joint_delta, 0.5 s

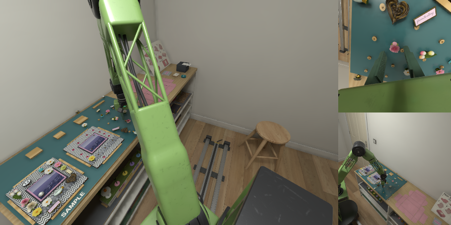R joints 19 31 122 0 26 14, 672 -213 51, 0 0 -100, 55 83 0, 43. Torso joints 538. Base. Camera -2 131 671, 52 -58 -63, -74 -67 0

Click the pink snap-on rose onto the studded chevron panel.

R500512503498484508500 B500500500
